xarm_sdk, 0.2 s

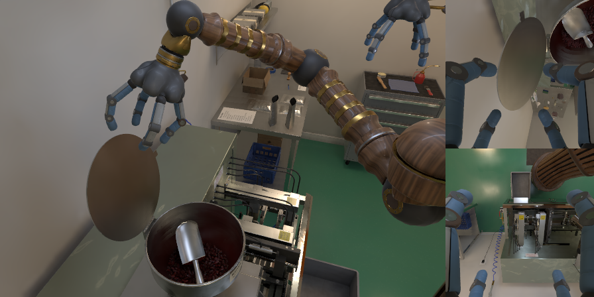R 535 -178 601, 0 0 -100, 0 100 0, 195, tips 0 -110 179, 109 0 179, 0 109 179, -109 0 179. L 528 713 547, -2 50 -86, -13 -86 -50, 110, tips 0 65 179, 64 0 179, 0 -64 179, -64 0 179. Camera -136 817 979, 71 -36 -61, -45 -89 0
right.set_servo_cartesian([535.1, -178.0, 601.0, -179.9, -0.1, 179.9])
right.set_gripper_position(850)
right.move_thumb(0.0, -109.6, 178.9)
right.move_index(109.4, 0.0, 179.0)
right.move_middle(0.0, 109.4, 179.0)
right.move_ring(-109.4, 0.0, 179.0)
left.set_servo_cartesian([527.7, 713.2, 546.6, -150.2, 4.7, -6.0])
left.set_gripper_position(478)
left.move_thumb(0.0, 65.2, 178.8)
left.move_index(64.1, 0.2, 179.0)
left.move_middle(0.0, -64.3, 178.8)
left.move_ring(-64.2, 0.3, 179.1)

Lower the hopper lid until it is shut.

right.set_servo_cartesian([535.4, -175.2, 601.2, -179.8, -0.1, 179.9])
left.set_servo_cartesian([547.5, 743.3, 529.9, -151.8, 6.4, -7.6])
left.set_gripper_position(481)
left.move_index(64.5, 0.3, 179.0)
left.move_middle(-0.3, -64.8, 178.8)
left.move_ring(-64.5, 0.5, 179.2)
